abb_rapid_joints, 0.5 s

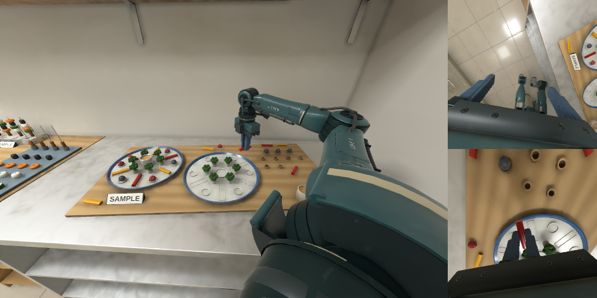R joints 120 86 -113 87 -89 97 -70, 387 -554 95, -1 -2 -100, -94 33 0, 13. L joints 142 20 -130 55 -42 106 -157, 506 223 369, 0 0 -100, 0 -100 0, 110. Torso joints 336. Base. Head -49 32. Camera 88 -68 427, 56 -64 -52, -75 -66 0
T_ROB_R: MoveAbsJ [120.4,85.6,-113.5,87.2,-89.0,97.4,-69.7], vmax, fine, tool0;
T_ROB_R: g_MoveTo 13.1;
T_ROB_L: MoveAbsJ [142.5,20.4,-130.4,54.6,-42.1,106.3,-156.7], vmax, fine, tool0;
T_ROB_L: g_MoveTo 110.0;
Set_torso [336.4];
Set_base [0.0,0.0,0.0];
Set_head [-49.0,31.5];

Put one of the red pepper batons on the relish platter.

T_ROB_R: MoveAbsJ [119.2,88.2,-112.4,96.8,-88.5,97.2,-64.6], vmax, fine, tool0;
T_ROB_R: g_MoveTo 11.8;
Set_base [0.0,-0.1,0.0];
